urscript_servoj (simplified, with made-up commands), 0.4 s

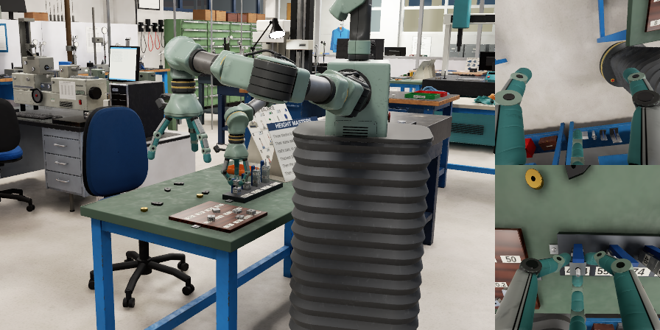R joints 87 50 -114 103 -120 77 -8, 469 -290 56, 0 -1 -100, -75 -66 0, 25, tips 0 -20 146, 18 10 147, -18 10 146. L joints 116 71 -104 106 -120 120 -96, 424 419 304, 0 0 -100, 0 -100 0, 142, tips 0 82 147, 71 -41 147, -71 -41 147. Torso joints 429. Base. Camera -39 1744 582, 22 -95 -22, -97 -22 1
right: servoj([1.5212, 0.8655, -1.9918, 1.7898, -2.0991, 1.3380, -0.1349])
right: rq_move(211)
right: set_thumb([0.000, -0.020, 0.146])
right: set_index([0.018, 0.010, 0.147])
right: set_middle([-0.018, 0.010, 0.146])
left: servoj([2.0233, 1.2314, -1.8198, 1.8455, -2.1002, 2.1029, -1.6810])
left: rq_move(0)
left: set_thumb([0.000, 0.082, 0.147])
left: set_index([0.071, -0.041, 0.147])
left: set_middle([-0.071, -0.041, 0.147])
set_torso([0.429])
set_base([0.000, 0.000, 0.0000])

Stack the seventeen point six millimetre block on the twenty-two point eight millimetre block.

right: servoj([1.4960, 0.8593, -1.9910, 1.7753, -2.1096, 1.3167, -0.1255])
right: rq_move(204)
right: set_thumb([0.000, -0.022, 0.146])
right: set_index([0.020, 0.011, 0.147])
right: set_middle([-0.020, 0.012, 0.147])
